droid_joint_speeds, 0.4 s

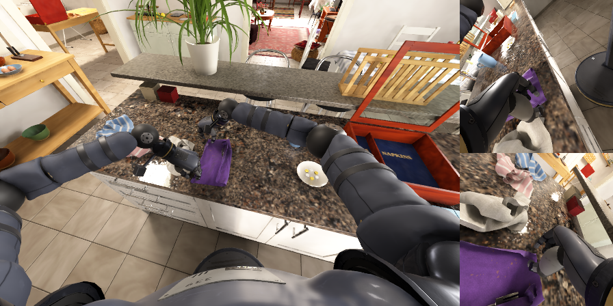R joints 72 15 -81 71 70 -50 4, 625 45 30, 0 1 -100, 62 79 1, 19, tips 15 23 124, 16 71 125, 6 43 74, -10 41 66, -22 39 59. L joints 67 49 -81 107 101 -61 -53, 429 108 30, 1 0 -100, 21 98 0, 12, tips 14 -27 124, 16 -66 126, 6 -43 75, -10 -40 66, -21 -39 59. Torso joints 751. Base. Head -6 52. Camera 125 -7 546, 62 -6 -78, -10 -100 0

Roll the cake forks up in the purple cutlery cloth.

[-0.04, -0.01, -0.01, -0.02, -0.02, 0.04, -0.01, 0.81, 0.000, 0.002, 0.002, 0.000, 0.000, 0.000, 0.000, 0.000, 0.000, 0.000, 0.000, 0.000, 0.000, 0.000, 0.000, -0.04, -0.01, -0.01, -0.02, -0.03, 0.03, -0.03, 0.88, 0.000, 0.000, 0.000, 0.000, 0.000, 0.000, 0.000, 0.000, 0.000, 0.000, 0.000, 0.000, 0.000, 0.000, 0.000, 0.000, 0.000, 0.000, 0.000, 0.00, 0.00]
